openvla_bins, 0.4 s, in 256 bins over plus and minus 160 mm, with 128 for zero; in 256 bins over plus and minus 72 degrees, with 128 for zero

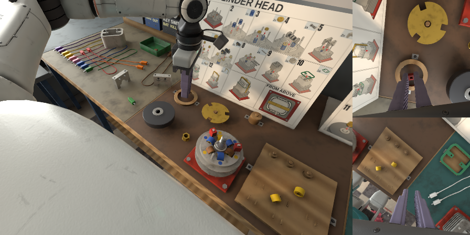R 339 142 219, 0 64 77, 99 12 -10, 16. L 34 -88 558, 0 63 78, -35 73 -59, 13. Base. Camera 1252, 0 -64 -77

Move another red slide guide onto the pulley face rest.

128 128 128 128 128 128 32 128 130 131 128 128 128 57 128 128 128
